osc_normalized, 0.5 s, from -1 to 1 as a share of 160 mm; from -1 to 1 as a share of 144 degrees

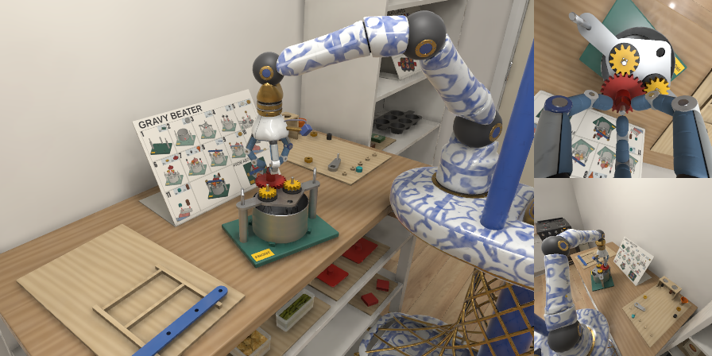R 413 399 1054, -1 -2 -100, 12 99 -2, 28, tips 0 -24 132, 19 10 132, -18 9 132. Base. Camera -200 1094 1526, 59 -65 -47, -74 -67 0

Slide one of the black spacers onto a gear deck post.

[0.032, -0.433, 0.119, 0.001, -0.002, -0.039, 0.52, 0.000, 0.000, 0.000, 0.000, 0.000, 0.000, -0.005, 0.006, 0.000, 0.000, 0.000, 0.000]
